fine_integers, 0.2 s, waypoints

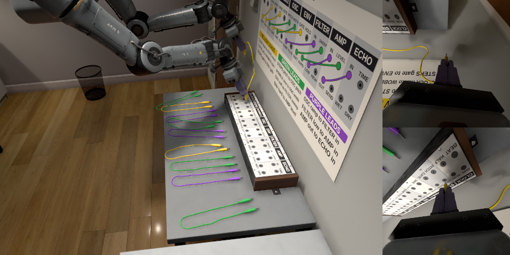R 611 2 106, 45 -20 -87, 47 88 5, 5. L 647 212 211, 51 1 -86, 13 99 9, 5. Base. Camera 340 -974 729, 3 78 -63, 100 -8 -5
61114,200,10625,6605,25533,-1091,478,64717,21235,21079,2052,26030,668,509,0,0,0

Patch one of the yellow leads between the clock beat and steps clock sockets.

61200,144,10427,6339,25657,-1246,0,64757,21223,21113,2052,26028,668,0,0,-3,0
